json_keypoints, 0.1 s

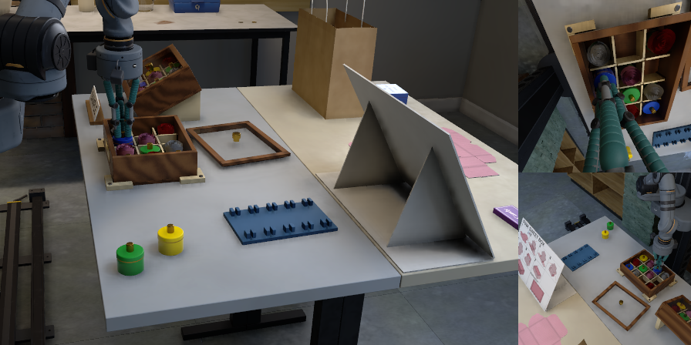R 360 226 872, 0 1 -100, 84 55 0, 11. Base. Camera 231 -1197 1435, 28 86 -42, 96 -29 5
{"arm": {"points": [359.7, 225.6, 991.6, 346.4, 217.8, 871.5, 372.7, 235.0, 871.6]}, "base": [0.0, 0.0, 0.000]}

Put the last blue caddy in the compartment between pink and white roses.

{"arm": {"points": [359.6, 225.4, 979.6, 351.2, 220.9, 859.5, 368.0, 231.9, 859.6]}}
